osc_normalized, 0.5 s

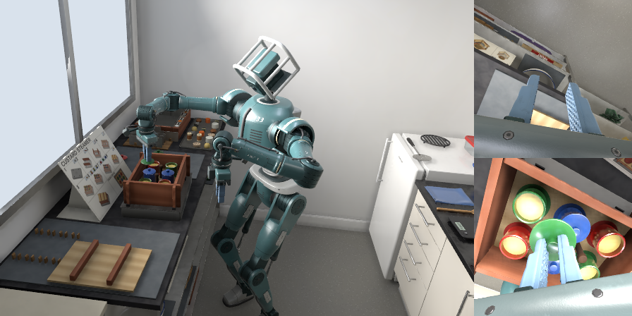R 518 -192 1031, -1 -1 -100, 6 -100 1, 14. L 448 302 1087, 0 0 -100, 37 93 0, 34. Base. Camera 1108 1329 1838, -52 -73 -44, -83 55 6

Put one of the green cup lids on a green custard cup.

[0.147, 0.187, -0.185, 0.000, 0.000, 0.000, 1.00, 0.000, 0.000, 0.000, 0.000, 0.000, 0.000, 0.37, 0.000, 0.000, 0.000]
